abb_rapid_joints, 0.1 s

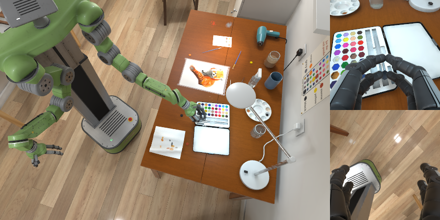R joints 72 -48 74 94 117 157 157, 190 -457 139, 10 -4 -99, -42 -91 -1, 126, tips 18 -74 147, 18 74 147, -18 74 147, -18 -74 147. L joints 7 9 39 46 3 -54 119, 738 314 77, 71 23 -66, 30 -95 0, 0, tips 18 7 146, 18 -6 146, -18 -11 146, -18 11 146. Torso joints 677. Base. Camera 911 -217 1352, -28 30 -91, 78 63 -3
T_ROB_R: MoveAbsJ [71.7,-48.1,74.5,94.0,117.3,157.4,157.5], vmax, fine, tool0;
T_ROB_R: g_MoveTo 126.1;
T_ROB_R: Set_thumb [18.4,-73.8,146.7];
T_ROB_R: Set_index [18.4,73.6,146.7];
T_ROB_R: Set_middle [-18.4,73.6,146.7];
T_ROB_R: Set_ring [-18.4,-73.6,146.7];
T_ROB_L: MoveAbsJ [7.1,8.8,39.1,45.7,3.3,-53.9,118.8], vmax, fine, tool0;
T_ROB_L: g_MoveTo 0.0;
T_ROB_L: Set_thumb [18.4,7.1,146.0];
T_ROB_L: Set_index [18.4,-5.9,145.8];
T_ROB_L: Set_middle [-18.4,-10.5,145.6];
T_ROB_L: Set_ring [-18.4,10.8,145.8];
Set_torso [676.9];
Set_base [0.0,0.0,0.0];

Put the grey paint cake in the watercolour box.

T_ROB_R: MoveAbsJ [71.9,-48.3,74.5,94.1,117.4,157.4,157.3], vmax, fine, tool0;
T_ROB_L: MoveAbsJ [9.9,7.4,40.8,46.6,9.9,-55.0,112.5], vmax, fine, tool0;
T_ROB_L: Set_thumb [18.4,4.7,145.1];
T_ROB_L: Set_index [18.4,-2.9,144.8];
T_ROB_L: Set_middle [-18.4,-7.6,144.5];
T_ROB_L: Set_ring [-18.4,7.7,144.7];
Set_base [0.3,-0.1,0.0];
